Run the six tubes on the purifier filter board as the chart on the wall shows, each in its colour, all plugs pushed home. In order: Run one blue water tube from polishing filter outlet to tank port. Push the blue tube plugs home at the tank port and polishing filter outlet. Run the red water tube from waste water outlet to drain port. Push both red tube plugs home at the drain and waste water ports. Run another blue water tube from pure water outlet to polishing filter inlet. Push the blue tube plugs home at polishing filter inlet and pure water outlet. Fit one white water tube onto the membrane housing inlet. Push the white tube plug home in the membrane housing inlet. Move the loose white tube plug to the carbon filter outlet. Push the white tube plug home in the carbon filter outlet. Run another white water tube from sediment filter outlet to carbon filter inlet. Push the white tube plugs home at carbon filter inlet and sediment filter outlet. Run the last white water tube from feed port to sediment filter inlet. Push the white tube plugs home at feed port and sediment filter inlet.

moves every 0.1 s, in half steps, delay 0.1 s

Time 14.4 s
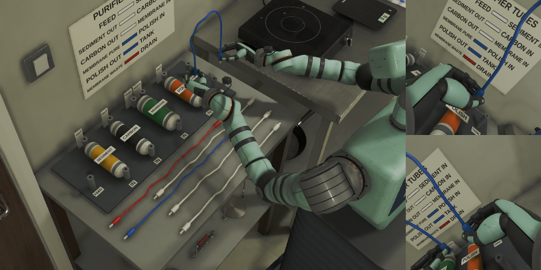C551 R520799579407508465465500594011t513527604i518550605m503549605e640797552 L498804564499513599600501501010t512472605i518449605m504449605e553812456

hold
hold
R499498496 L496498495
hold
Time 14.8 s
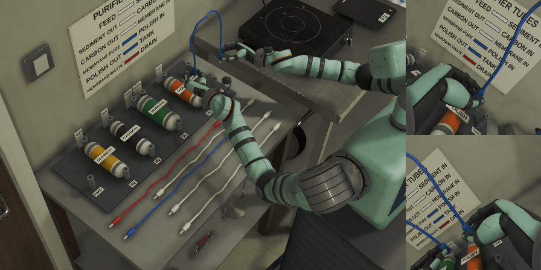C551 R520799579407509465465500594011t513527604i518550605m503549605e640797552 L497805564499513599600501501010t512472605i518449605m504449605e553812456

L499496496t501487496i499507498
hold
hold
hold
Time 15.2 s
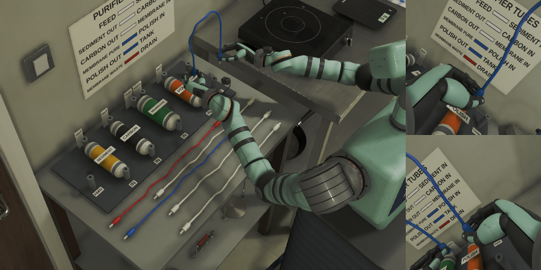C551 R520800579407509465465500594011t513527604i518550605m503549605e640797552 L497805564499513599600501501010t512472605i517449605m504449605e552812455

hold
hold
B501500500
B509501500
B523504500
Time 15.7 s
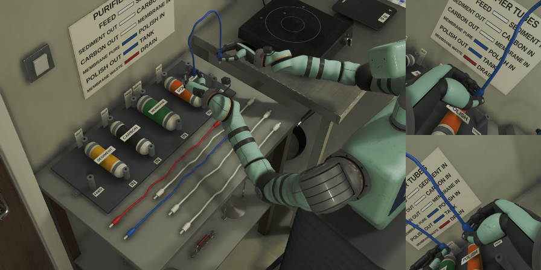C551 R520799579407508465465500594011t513527604i518550605m503549605e638797553 L497804564499513599600501501010t512472605i517449605m504449605e551812456

R494502502500500500500 L495502504 B536506500
R487506507 B545508500
B548508500
B546507500
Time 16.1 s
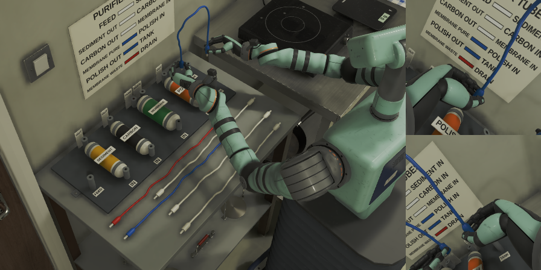C551 R504800592407509465465500594011t513527604i518550605m503549605e623797564 L481805577499513599600500501010t512472605i517449605m504449605e537812468

Rt500511496 B537506500
B524504500
hold
hold
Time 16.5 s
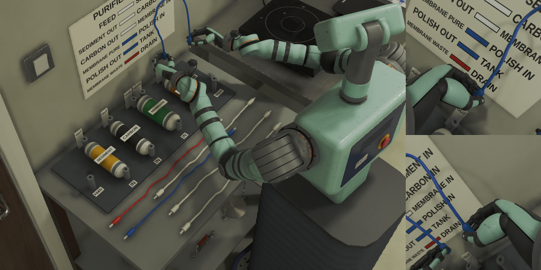C551 R495800599407509465465500594010t513527604i518550605m503549605e616798571 L472805584499513599600500501010t512472605i517449605m504449605e528813475

hold
hold
hold
hold
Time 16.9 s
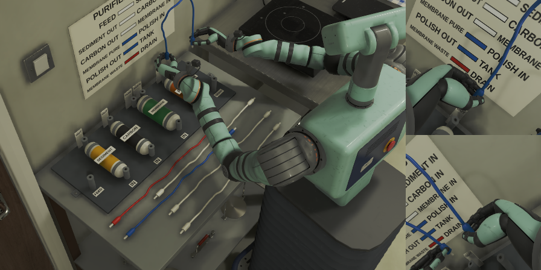C551 R496799598407508465465500594010t513527604i518550605m503550605e615797571 L474804583499513599600501501010t512472605i517449605m504449605e528812475

hold
hold
hold
hold
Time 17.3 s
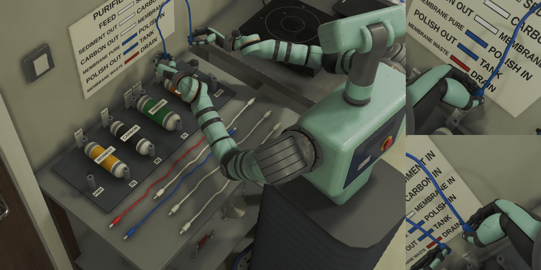C551 R496799598407508465465500594010t513527604i518550605m503550605e615797571 L473805584499513599600501501010t512472605i517449605m504449605e528812475

hold
hold
hold
hold
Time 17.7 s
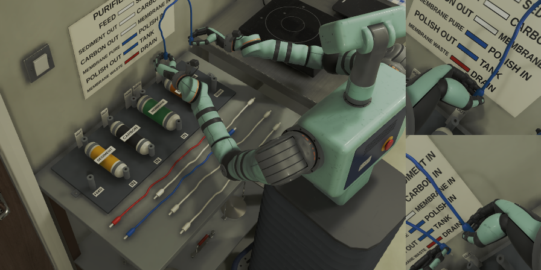C551 R496800598407508465465500594010t513527604i518550605m503550605e615797571 L473805584499513599600501501010t512472605i517449605m504449605e528812475

hold
hold
R495508504 L496510505t502488496i500507498e490492507
R489522513 L489524513e485486513
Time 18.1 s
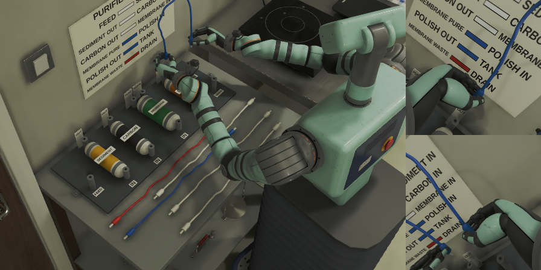C551 R496800599407508465465500594010t513527604i518550605m503550605e615797571 L473806584499513599600501501010t513472605i518449605m504449605e528812475

R486526515 L486528515e484484516
R487522512 L489524513499500498500e486486515
R494510505502502499500 L495512506e493490510
Le496496505
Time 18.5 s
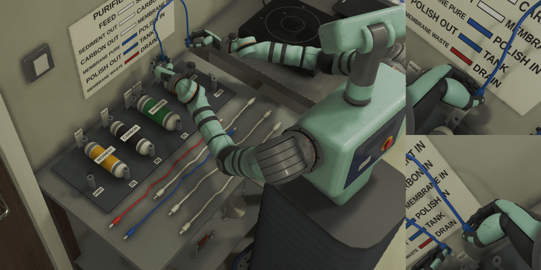C551 R493806602407509466465499594010t513527604i518550605m503550605e610797569 L470811587499514599600500501010t513471605i518449605m504449605e525809478

hold
hold
hold
hold
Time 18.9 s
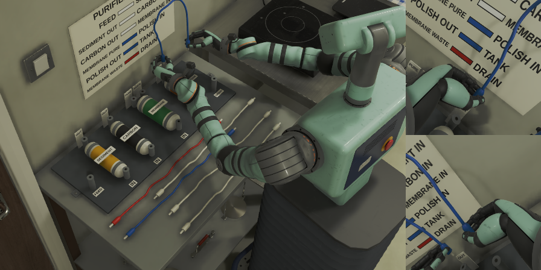C551 R493805601406509466466499594010t513527604i518550605m503550605e610797569 L470811587499514599600500501010t513471605i518449605m504449605e525809478

hold
hold
hold
R502502499 L502498496
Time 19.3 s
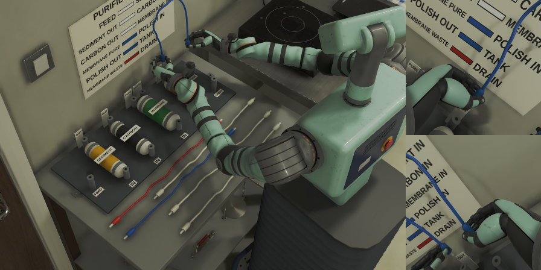C551 R493805601406509466466499594010t513527604i518550605m503550605e610797569 L470811587499514599600500501010t513471605i518449605m504449605e525809478

R502528499507498500500 L503516493500502503500e497498500
R502554496514498502500 L501534492496502505500e495500496
R503564493511498502500 L501538492495500504500e497500500
R502558496507500500500 L501534494497500502500e500498503
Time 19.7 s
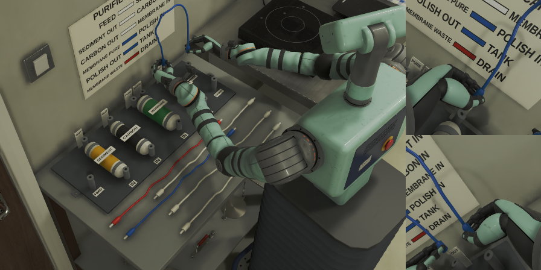C551 R493814601407510465465493593010t513527604i518550605m503550605e608799566 L471817587500515599600502500010t513471605i518449605m504449605e525810477

R503536498 L502522496e498496504
R502516496 L502512496e497496502
R500504497 L500504497e495496504
R502500499 L500500497e494496502
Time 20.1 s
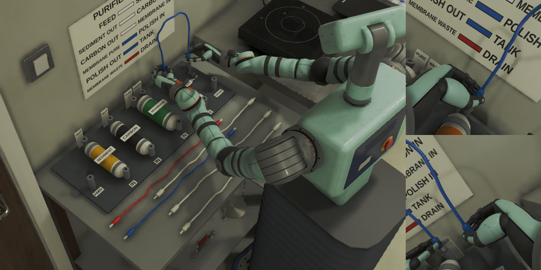C551 R493822601407511466465491593010t513527604i518550605m503550605e604801562 L471822586500516599600503500010t513471605i518449605m504449605e525810477

R500500497 L500500497e492496503
R500500497 L500498500e492494503
L500498497t499488496
R503500498 L504500495
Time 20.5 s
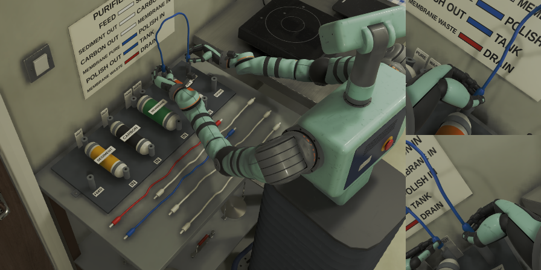C551 R493823601407511466465491593010t513527604i518550605m503549605e604801561 L470823586500516599600503500010t514471605i518448606m504449605e524809477

hold
R502500499 L502500499
hold
hold
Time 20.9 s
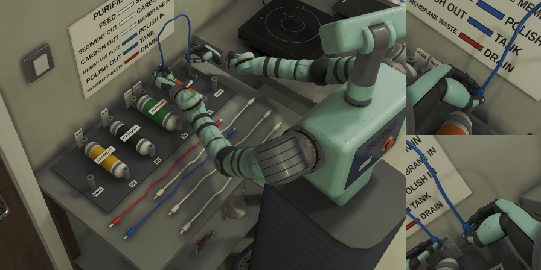C551 R493823601407511466465491593010t513527604i518550605m503550605e603801561 L471823586500516599600503500010t514471605i518448606m504449605e524809477

hold
hold
hold
Rt500511497i499492497m501495498 Li499508497m500506497
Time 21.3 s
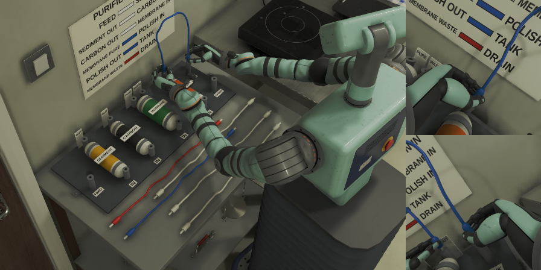C551 R493823601407511466465491593010t513527604i518550605m503550605e603801561 L471823586500516599600503500010t514471605i518448606m504449605e524809477

R499500498t501519493i499487494m501492496 L499502498t500480492i499513495m500508496
R497504500t502524490i499484493m501490496 L498504501t501475488i499517493m500510495
R502506499t502525490 L502506499
R505506496m500492496 L505508494t500475488
